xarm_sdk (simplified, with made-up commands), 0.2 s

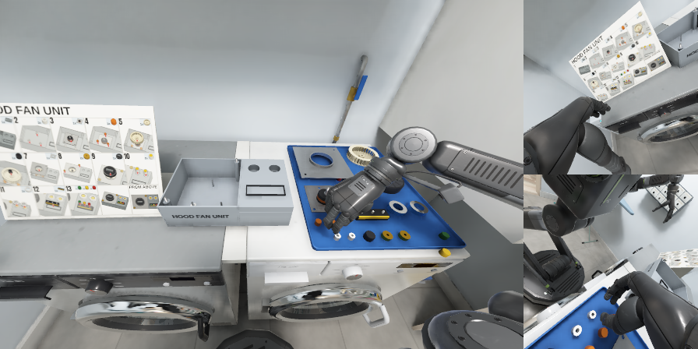R 292 -312 71, 1 0 -100, -9 100 0, 22, tips 15 29 125, 24 65 126, 6 65 126, -10 41 66, -22 39 59. L 329 421 205, 0 0 -100, -100 9 0, 96, tips 15 12 123, 21 -106 124, 4 -106 125, -13 -107 122, -28 -104 102. Base. Head -20 35. Camera 139 -30 445, 69 -28 -67, -34 -94 5
right.set_servo_cartesian([292.1, -312.1, 70.9, 179.8, 0.6, -174.9])
right.set_gripper_position(192)
right.move_thumb(15.3, 28.6, 124.9)
right.move_index(23.7, 65.3, 125.9)
right.move_middle(6.3, 65.2, 125.5)
right.move_ring(-10.2, 40.6, 65.7)
right.move_little(-21.6, 39.2, 59.1)
left.set_servo_cartesian([329.3, 420.6, 205.3, -179.9, -0.1, -95.2])
left.set_gripper_position(850)
left.move_thumb(15.1, 12.0, 123.1)
left.move_index(21.1, -105.7, 124.2)
left.move_middle(4.0, -106.2, 125.3)
left.move_ring(-12.5, -106.9, 121.5)
left.move_little(-28.1, -104.4, 102.2)
base.move(0.0, 0.0, 0.0)
head.move(-20.1, 35.0)

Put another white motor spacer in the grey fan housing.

right.set_servo_cartesian([286.2, -322.9, 60.7, 179.8, 0.5, -175.2])
right.move_thumb(15.4, 28.6, 124.8)
right.move_middle(6.3, 65.3, 125.5)
right.move_ring(-10.3, 40.3, 65.1)
right.move_little(-21.4, 39.3, 59.1)
left.set_servo_cartesian([329.5, 420.6, 205.1, -180.0, 0.0, -95.2])
base.move(-0.1, -0.1, 0.0)
